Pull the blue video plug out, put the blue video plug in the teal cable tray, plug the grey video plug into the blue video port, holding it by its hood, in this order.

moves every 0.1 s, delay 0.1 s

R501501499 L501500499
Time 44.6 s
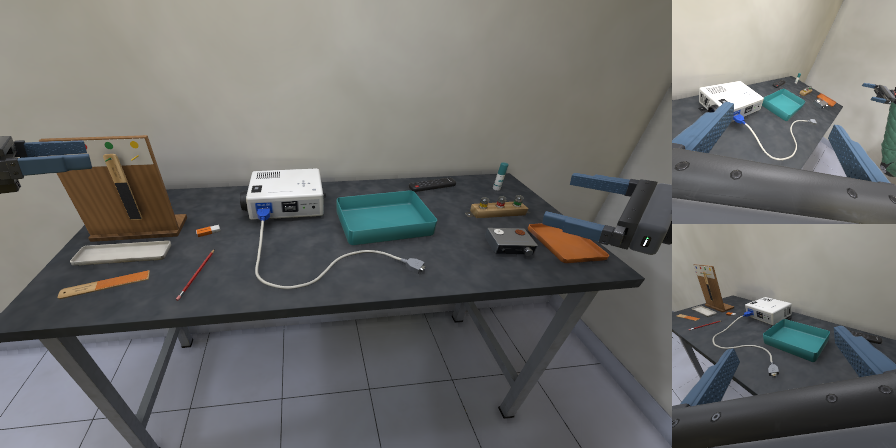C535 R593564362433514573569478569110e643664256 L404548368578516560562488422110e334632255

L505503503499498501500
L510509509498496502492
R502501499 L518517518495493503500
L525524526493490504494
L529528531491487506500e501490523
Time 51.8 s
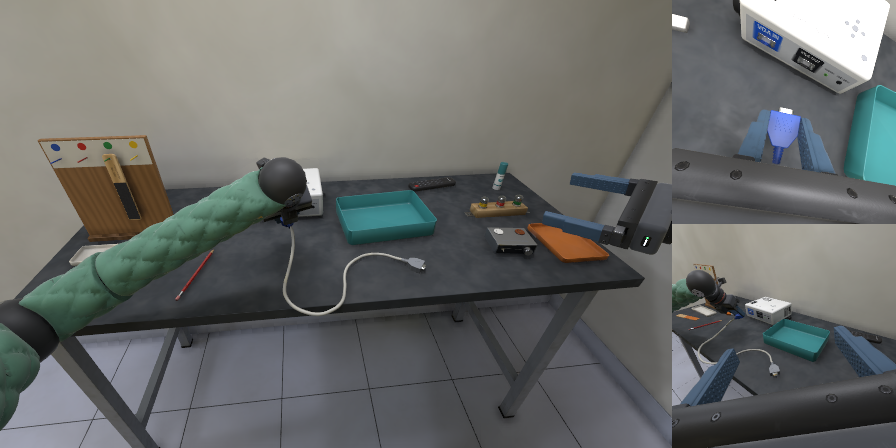C535 R593564362433514572569478569110e642663256 L473609414489578562593487534033e373606328

L557483506496516496500e525474524
L557487516496523498500
L553490522496527499500
L552490526496530499500
L550491526496530499500
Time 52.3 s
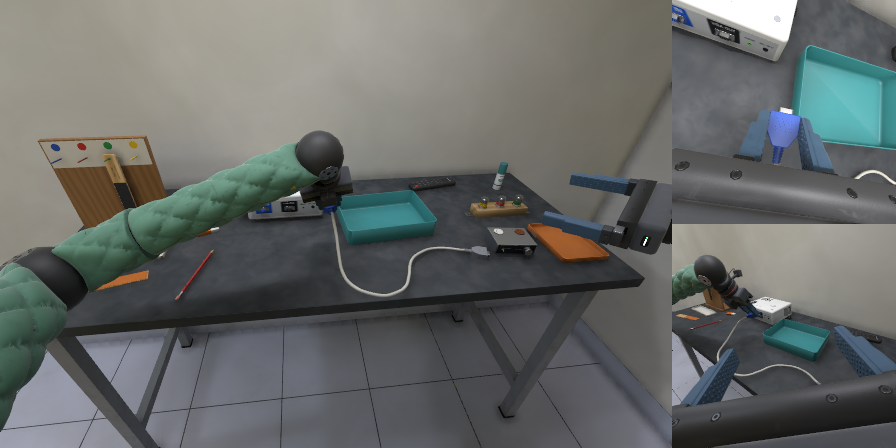C535 R593564362433514572569478569110e642663256 L503600420513583554599484502033e388590342

L548492526497530500500
L548494525497530500500
L545499523498530501500
L540504522499530502500
L533512519500530504500
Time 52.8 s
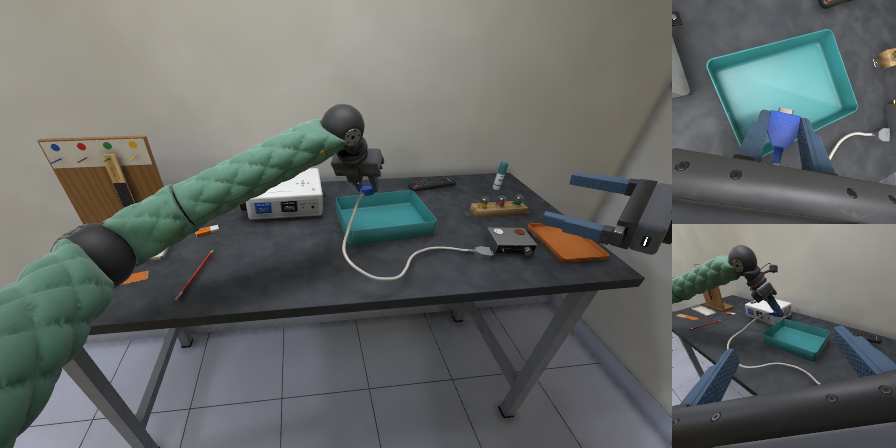C535 R593564362433514572569478569110e642663256 L525598431534586538589484457033e403586349

L528518518501530505500
L522524516502529507500
L517529514503528508500
L514533513504528508500
L512534512504527508500
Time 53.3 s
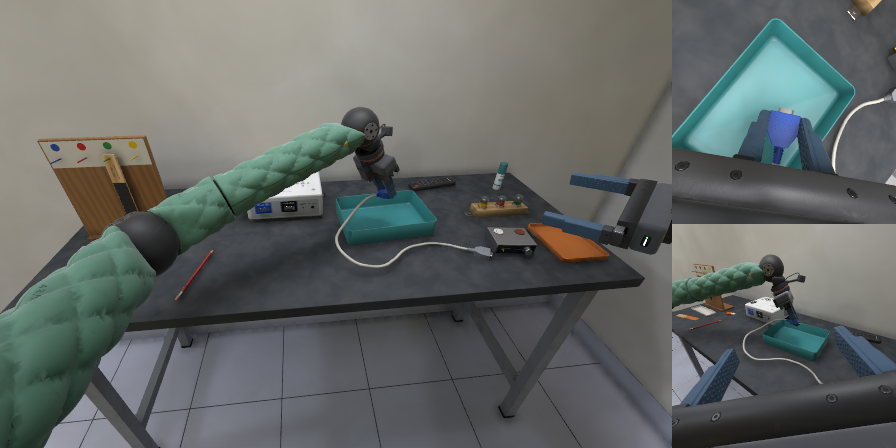C535 R593564362433514572569478569110e642663256 L538608441540590519556492418033e420583353

L509534508503520506500
L506532505502512504500
L502528502501506502500
L501520500500502501523
L500511499
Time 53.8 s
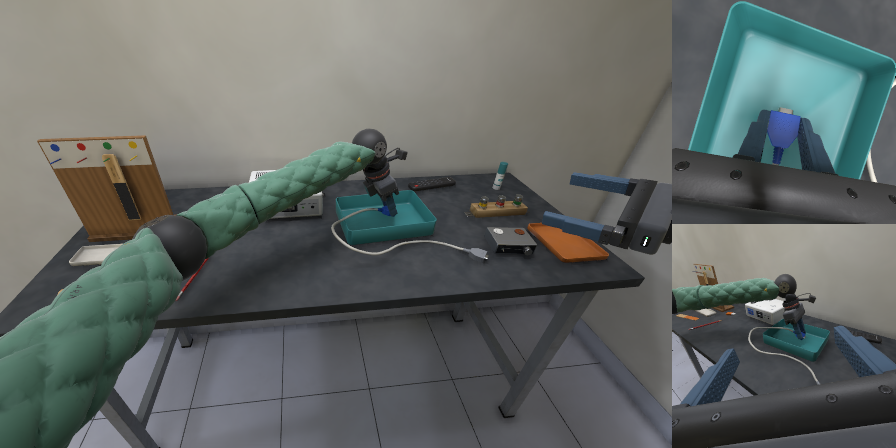C535 R592564362433514572569478569110e642663256 L542625445536593511528500404033e430586354

hold
hold
hold
hold
hold
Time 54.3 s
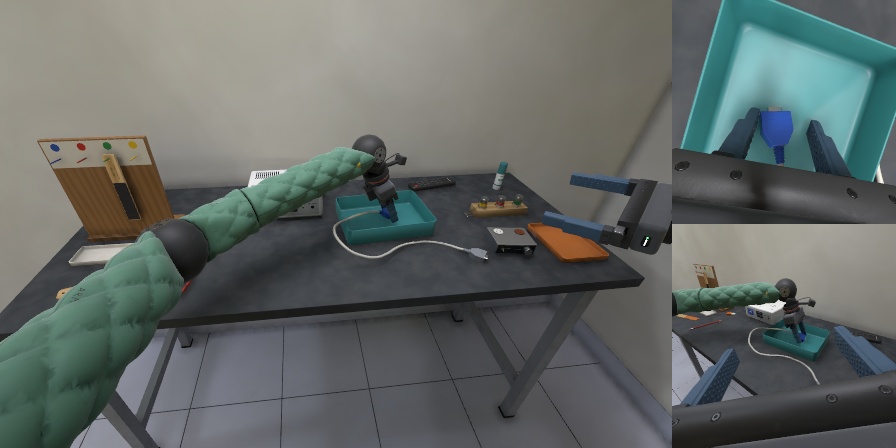C535 R593564362433514572569478569110e642663256 L542627445536593510528500404056e430587354

hold
L500501498
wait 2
L500500499
hold
L500498499
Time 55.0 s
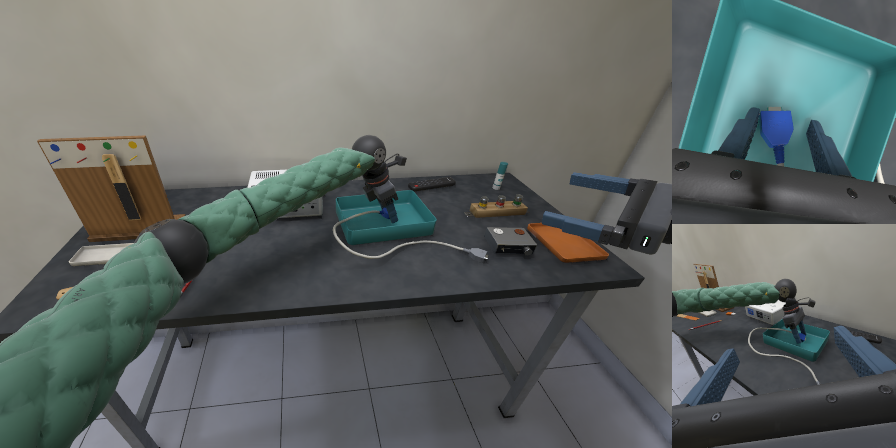C535 R592564362433514572569478569110e642663256 L542628445536593510528500404056e430588353

L500491499
L500482499499499500500
L502470498498496500500
L505461495496492499500
L514464488490481499500e518488503
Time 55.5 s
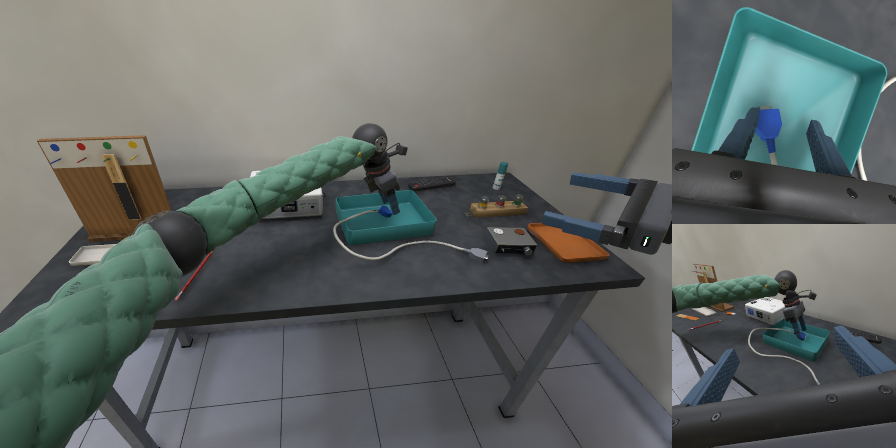C535 R593564362433514572569478569110e642663256 L543616444536593510534497406056e430582355

L523474480484470499500
L530485475480463499500
L530492475480461500500
L531496474479461500500
L530497474480461501500
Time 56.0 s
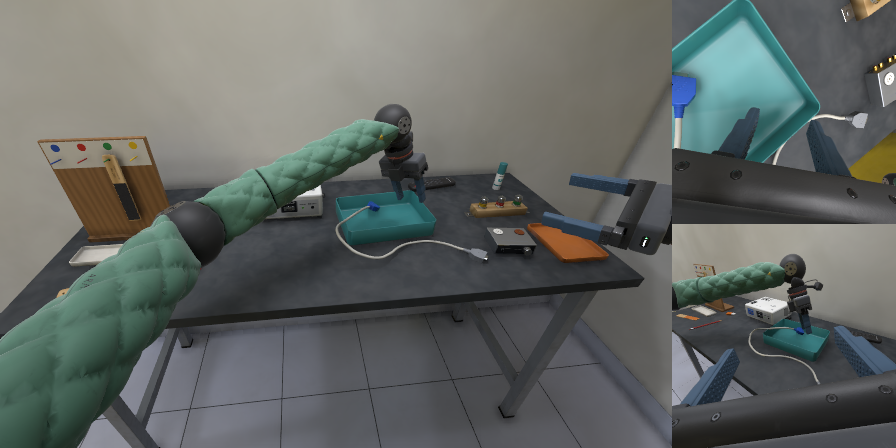C535 R592564362432514572569478569110e642663256 L555608434534594501578473443056e438580355

L529499474480461502500
L531499474480460503500
L529502475480461504500e530509496
L530505474480462504503
L531512473480461505500
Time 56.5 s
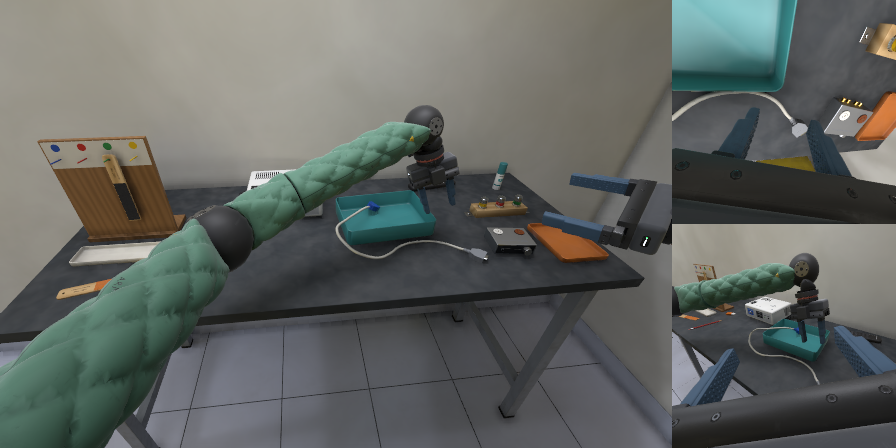C535 R592564362433514572569478569110e642663256 L570608421532594490593470519056e451581355

L532515473481461506500
L531520473482464506500
L529522475484469506500
L522519481488477505500
L514513487493485503500
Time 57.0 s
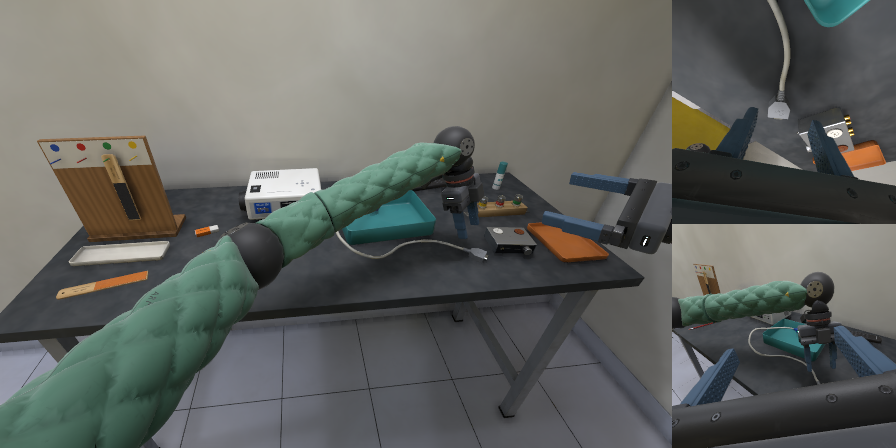C535 R592564362433514572569478569110e642663256 L587617408532593480561496579059e465589351

L506508493496492501500
hold
hold
hold
hold
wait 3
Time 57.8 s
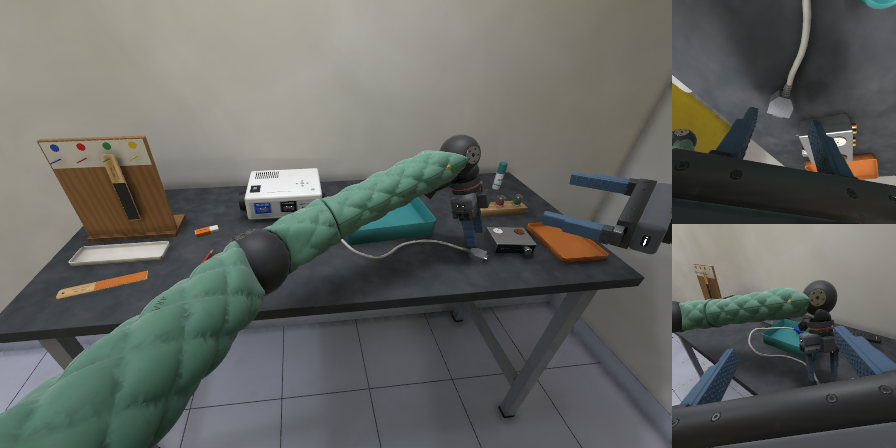C535 R592564362433514572569478569110e642663256 L589620406532592479556500583059e467591351

L500506497500501500497
L503513495500502500493
L505519493500503500500
L506520493500503500496
L505520493500503499500
L504516493e509512495
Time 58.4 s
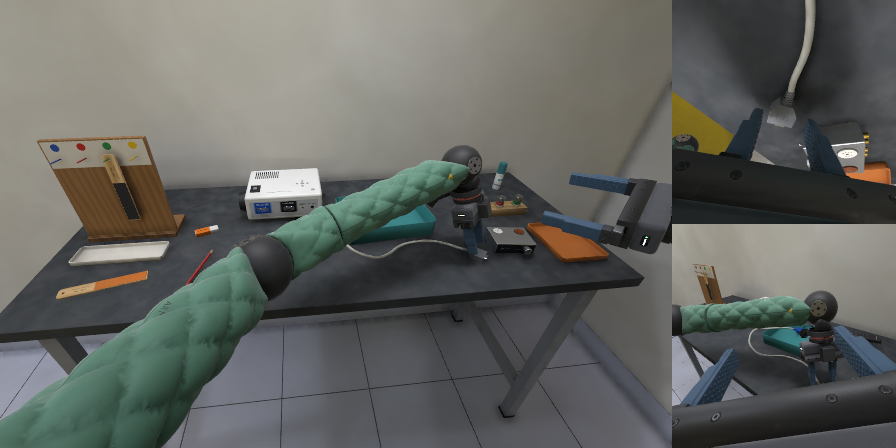C535 R592564362433514572569478569110e642663256 L591627404531592477559500581048e468595349

L502509496500502500500
L501503497500501500500
hold
L499500499500500500460
L499499499500500500460
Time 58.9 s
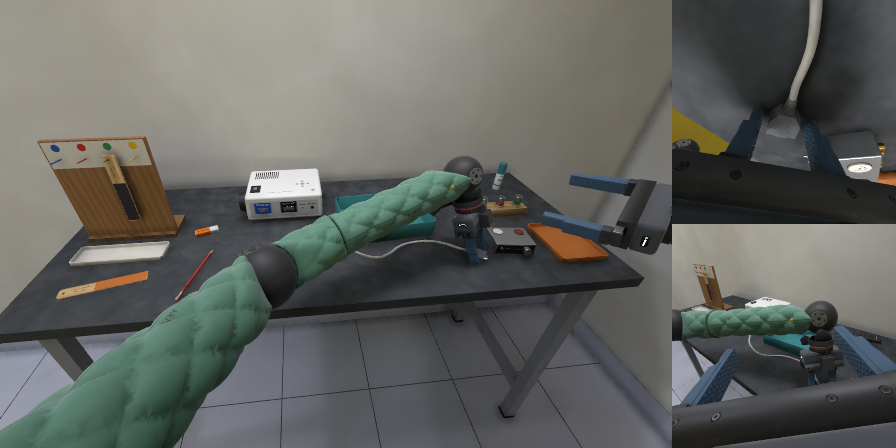C535 R592564362433514572569478569110e641663256 L592631403532592476561500580048e469597348

L499499499500500500460
L499500499
L499500499500500500490
L499500499500500500490
L499500499500500500490
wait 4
L496491496501504500500
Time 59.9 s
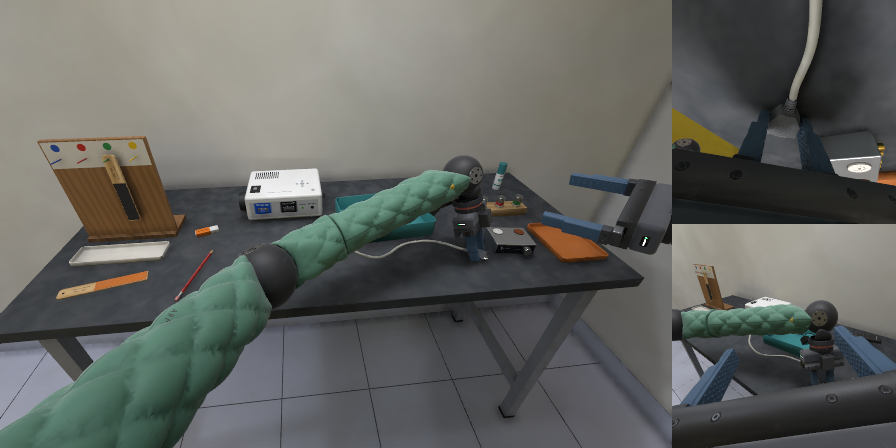C535 R592564362433514572569478569110e642663256 L592631403531592476561500579033e470597348

L492483494501509500500
L485480491500517500500
L479482487499524500500
L476485485500527500500e492485506
L474488485500529500500e489478508
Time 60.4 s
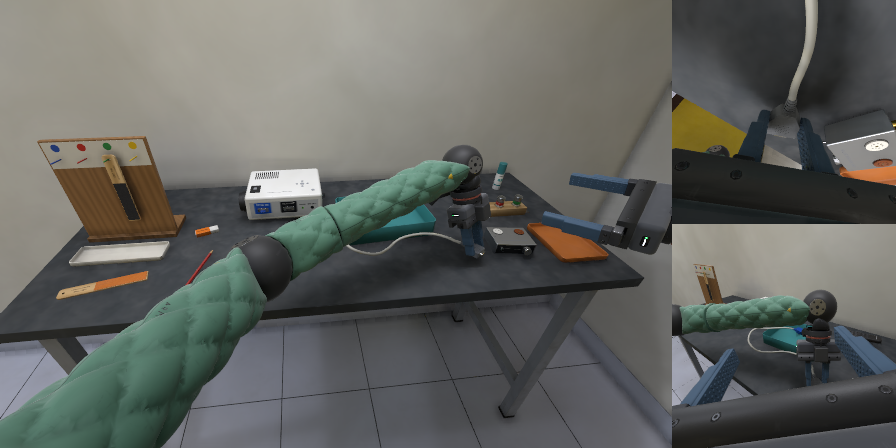C535 R592564362432514572569478569110e642663256 L585623399524592469580499560033e465592351

L472489485500530501500e487468510
L473488485499530500500e487464510
L474489486499529500500e489465508
L473490487500530500500e491462508
L472489487500530501500e489457506
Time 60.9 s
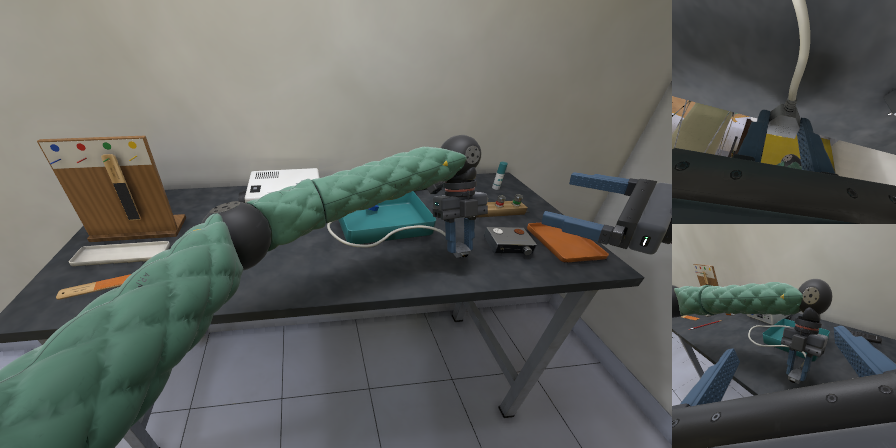C535 R592564362432514572569478569110e642663256 L573618392507592461599499516033e458578355

L471490488500529501500e490457505
L470490489500530500500e488461503
Re501498503 L468491491500530500500e487462502
L466492492500529500500e486467501
L464493493500530500500e485466500
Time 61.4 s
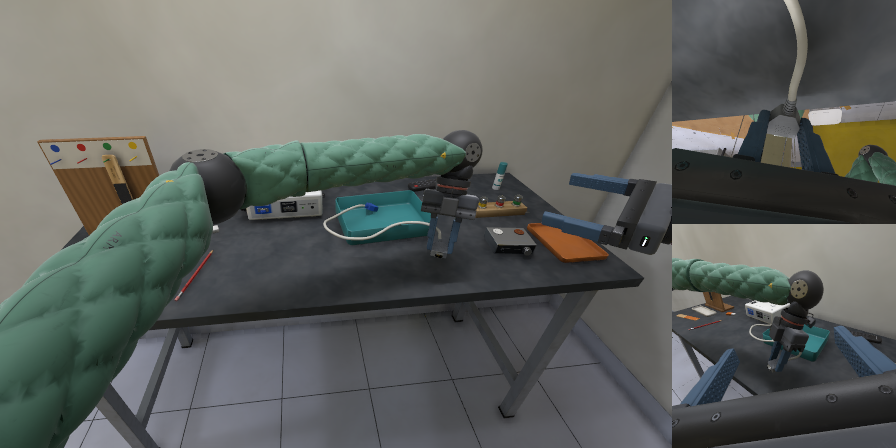C535 R592564362432514572569478569110e642663256 L558613386486592464593500463033e450555357

L462494494500530500500e482470499
L461494495500530500500e481465497
L459496497500529501500e478474497
L458495498500529501500e473483497
L455498500500530500500e466492497
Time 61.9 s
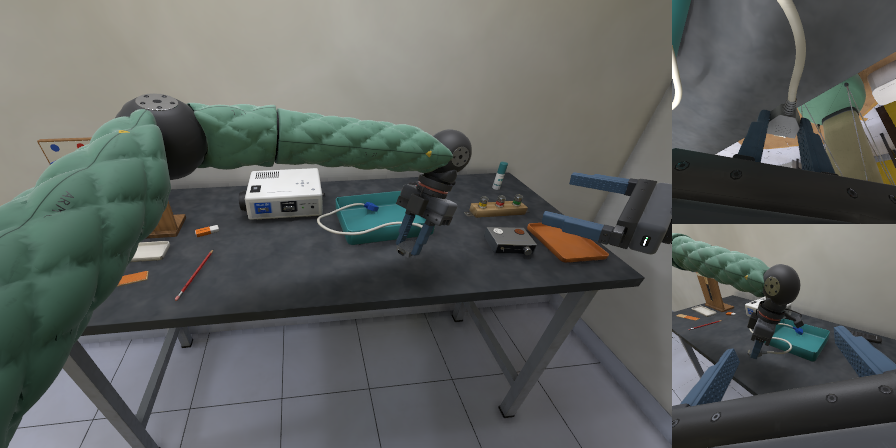C535 R592564362432514572569478569110e642663256 L536610384467592478556500417033e435535356

L453499502500529500500e463494496
L452500504500529500500e461495495
L452501506500529500500
L453502509500530500500
L455503512500529501500
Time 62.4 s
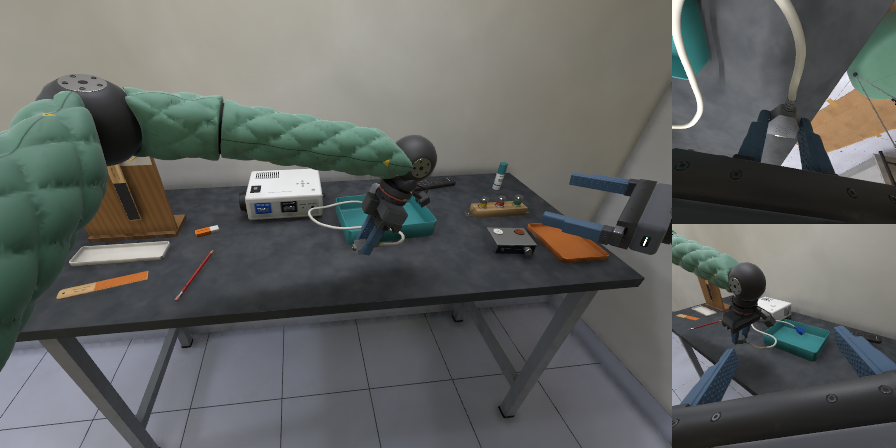C535 R593564362432514572569478569110e642663256 L514610386461592496510500401033e418531353

L455504515500529501500
L456505518500529500500
L455506521500530500500
L456507523500530500500e459503485
L458508527500530500500e456512484
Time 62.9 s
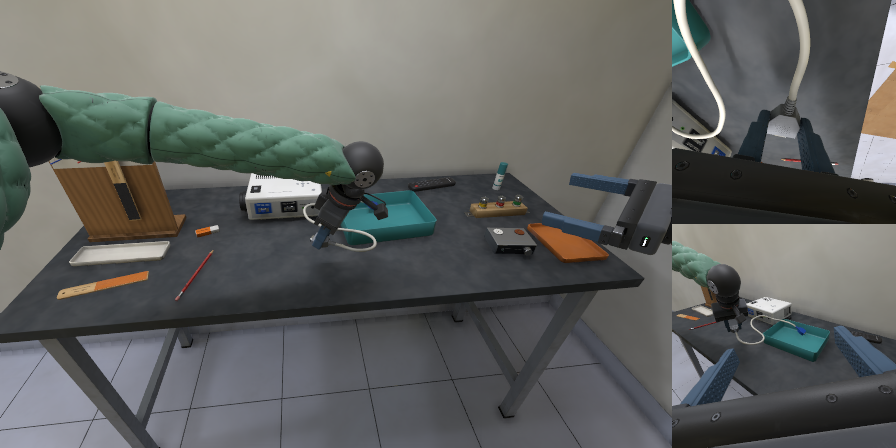C535 R593564362432514572569478569110e642663256 L488612396465592518453499412033e390529345

L460508529500529500500e458518484
L459510531501529500500
L459510532501529500500
L460510533500530500500
L462510532500529500500
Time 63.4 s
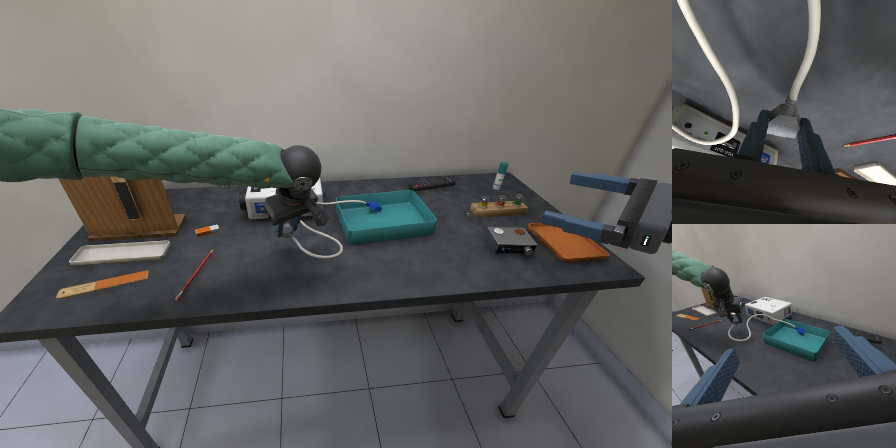C535 R593564362433514572569478569110e643663256 L468616411478592532417500444033e372533336

L466509531501526500500
L474507528501522500500
L484506523500516500500
L492504517500510500500
L499501510501505500500
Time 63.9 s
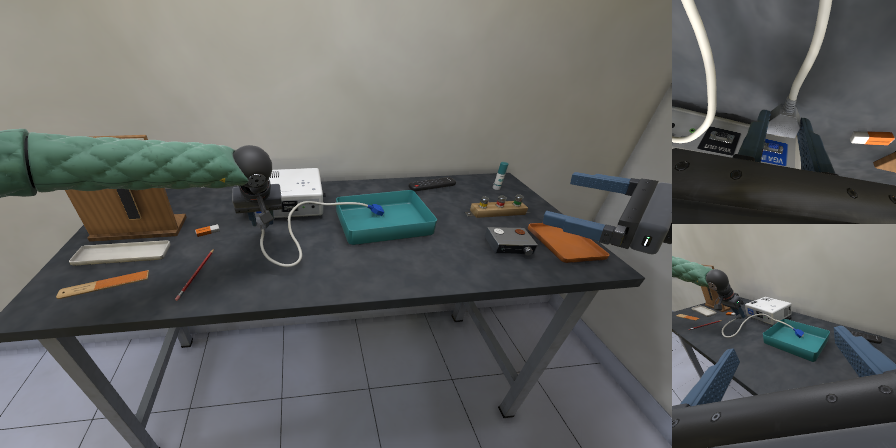C535 R593564362433514572569478569110e643663256 L452621426493592538401500484033e360539329

L500500505501503500500
hold
hold
hold
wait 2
L503500500
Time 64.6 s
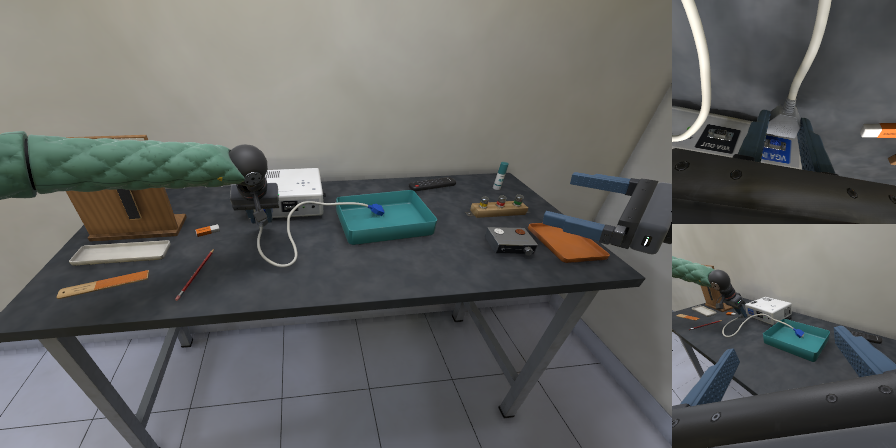C535 R593564362433514572569478569110e643663256 L451621430496592539401500489033e359540329

L504500500e507503506
Le506502505
L502500499
hold
hold
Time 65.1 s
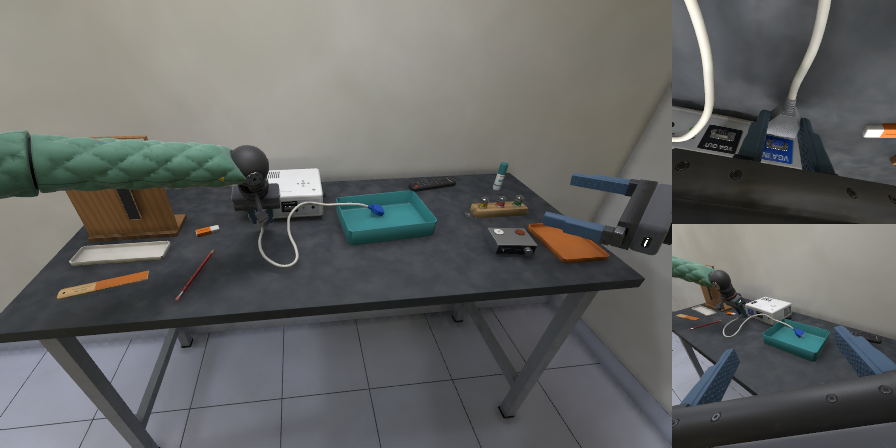C535 R593564362433514572569478569110e643663256 L452622430496592539401500489033e360539329

hold
L500499504500501500500
L499499508
L499500509499501500500
L500500508
L500500508
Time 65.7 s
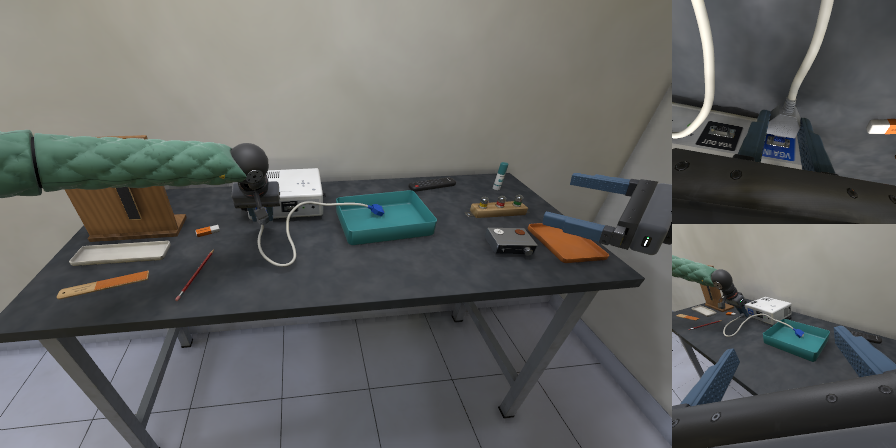C535 R593564362433514572569478569110e643663256 L451622433496592539400500491033e361540330

L500500507501500501500
L500500505
L500499505
L501500506
L501500507
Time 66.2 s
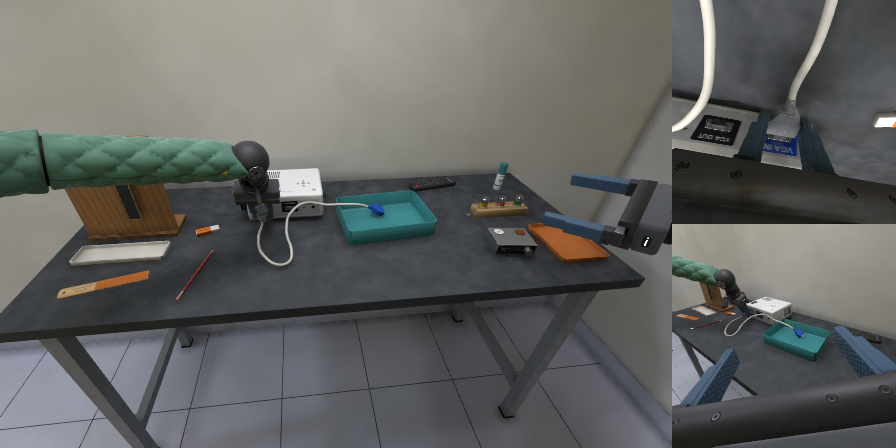C535 R593564362433514572569478569110e643663256 L451622436495592539400499491033e363540332

R501501499 L501500509
L500500510
hold
hold
L501500504
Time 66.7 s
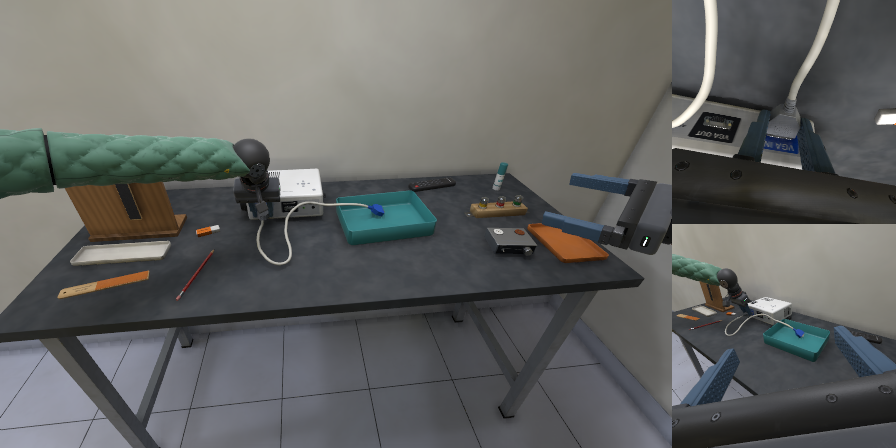C535 R593564362433514572569478569110e642663256 L450622438495593537400499491033e364540333

L501500501
L502500499
L502500497
hold
hold
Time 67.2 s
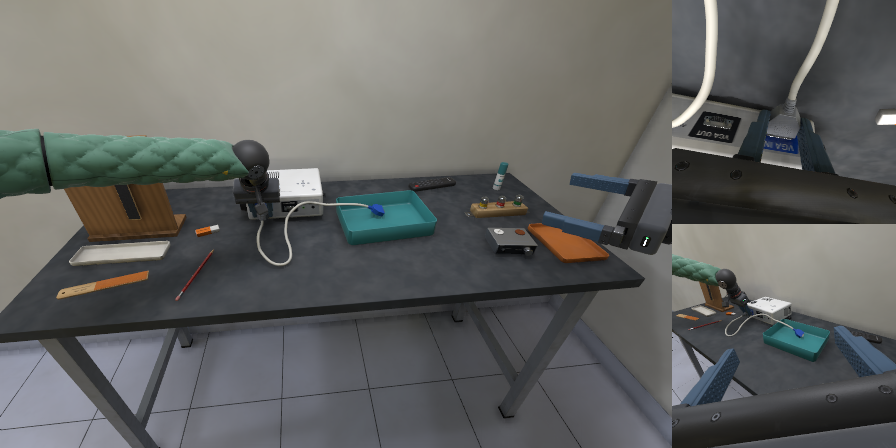C535 R593564362433514572569478569110e643663255 L451622437495592540400499491033e363540331

hold
L503499497499501499523
hold
hold
L502500498
hold
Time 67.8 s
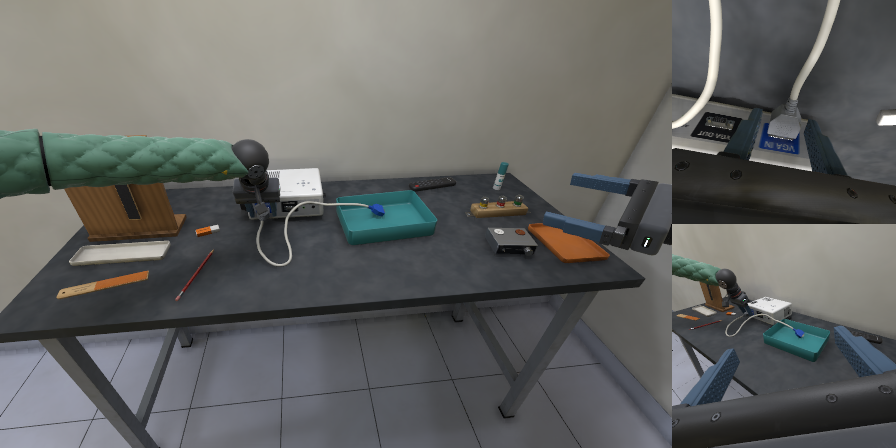C535 R593564362433514572569478569110e643663255 L451621437496592539400500491056e363540331

L500501499
L500499498
L501491496
L502482493500500501505
L503472487
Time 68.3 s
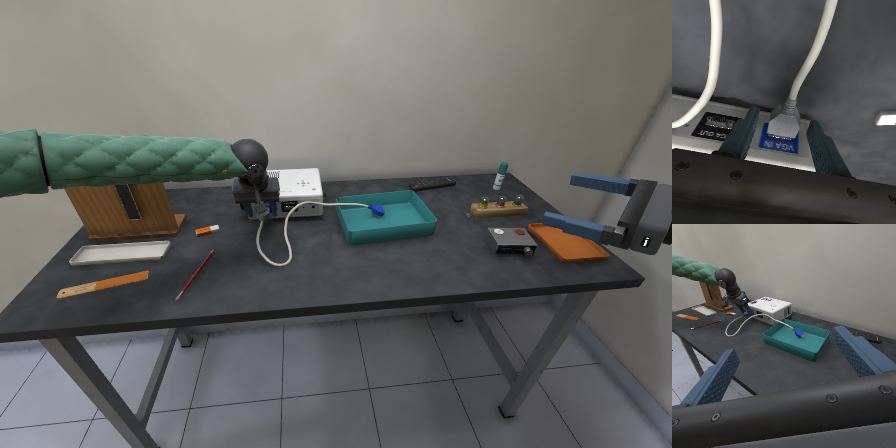C535 R593564362433514572569478569110e643663255 L451620436497592539400500492056e362540331

L503465482500500500515e496484494
L503460476
L504462474500500500504
L504471477
L503481484
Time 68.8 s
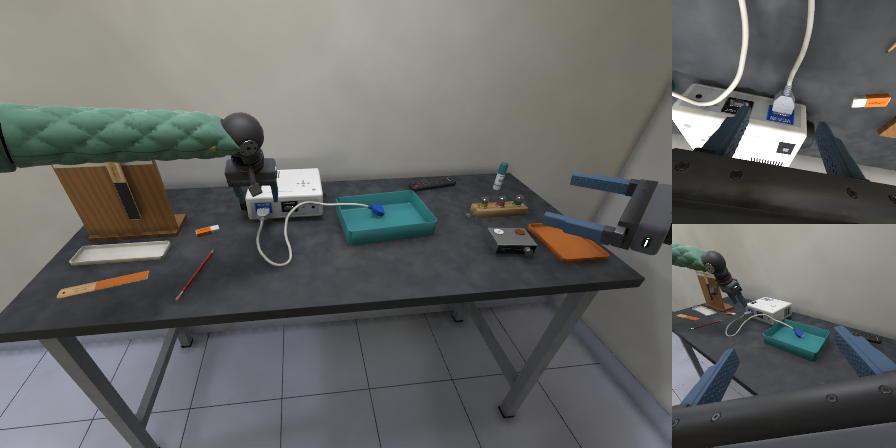C535 R593564362433514572569478569110e643663256 L452603427496592539400499492075e358530326

L502491492
L501496497
hold
hold
hold
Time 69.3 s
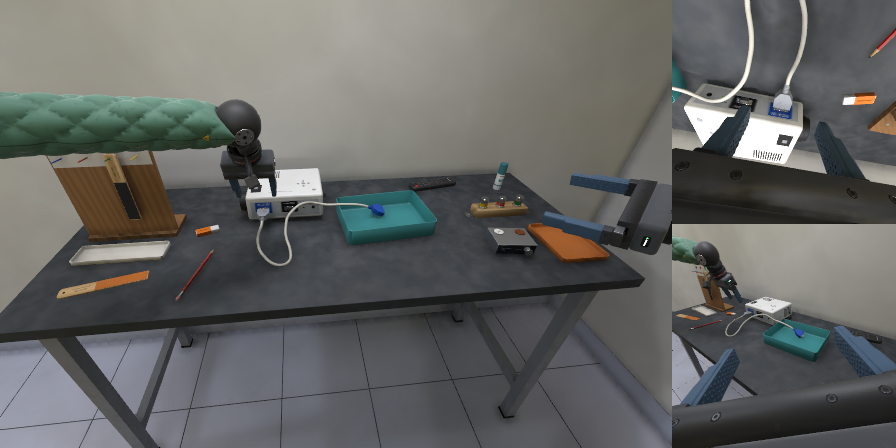C535 R593564362433514572569478569110e643663256 L452597423496592539400500491075e356527324

hold
hold
hold
hold
hold
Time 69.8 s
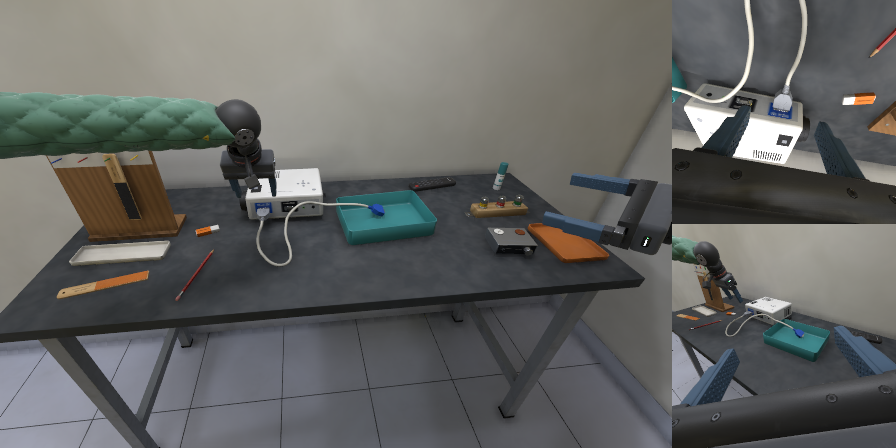C535 R593564362433514572569478569110e643663256 L452597423496592539400499491075e356527324

done
